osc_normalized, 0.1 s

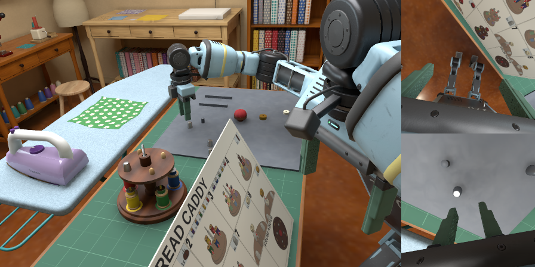R 372 -665 76, 0 0 -100, -11 99 0, 36. L 362 53 299, 0 0 -100, 0 -100 0, 110. Base. Camera 618 301 592, -25 -82 -52, -94 33 -7

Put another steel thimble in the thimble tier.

[-0.032, -0.044, -0.037, 0.000, 0.000, 0.000, 0.35, 0.000, 0.000, 0.000, 0.000, 0.000, 0.000, -1.00, 0.000, 0.000, 0.000]
